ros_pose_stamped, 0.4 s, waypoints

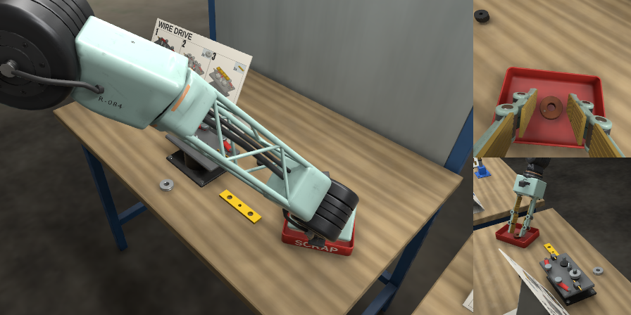R 914 -550 40, 51 29 -81, 50 -87 1, 53. Camera 350 -854 802, 51 54 -67, 73 -69 0
pose: {position: {x: 0.9141, y: -0.5496, z: 0.0397}, orientation: {x: -0.919, y: -0.246, z: -0.298, w: 0.076}}
gripper: {position: 0.0528}

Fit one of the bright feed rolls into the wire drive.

pose: {position: {x: 0.8778, y: -0.5152, z: 0.0897}, orientation: {x: -0.856, y: -0.478, z: -0.198, w: 0.006}}
